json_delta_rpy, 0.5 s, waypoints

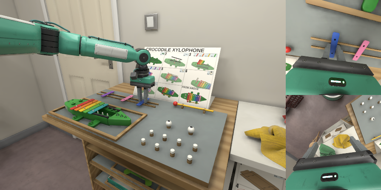R 577 -153 281, 0 0 -100, 10 100 0, 110. L 652 435 36, 0 0 -100, -31 95 0, 20. Base. Camera 197 -109 336, 60 71 -36, 76 -65 -4

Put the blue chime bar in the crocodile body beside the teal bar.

{"right": {"position": {"x": -0.2, "y": 0.0, "z": 0.1}, "rotation": {"roll": 0.0, "pitch": 0.0, "yaw": 0.2}}, "left": {"position": {"x": -7.1, "y": 0.7, "z": 22.4}, "rotation": {"roll": 0.1, "pitch": -0.1, "yaw": 0.0}, "grip": 0.00}}
